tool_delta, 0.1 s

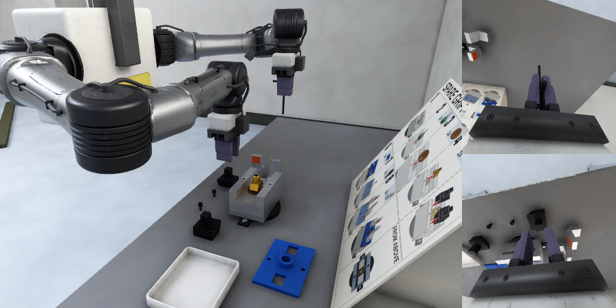R -12 305 702, 0 100 0, 44 0 90, 25. L 147 205 902, 0 100 0, 40 0 92, 5. Base. Camera 390, -1 40 92, 100 2 0

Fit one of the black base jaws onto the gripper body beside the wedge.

R500500508500500500500 L500500500500500500495
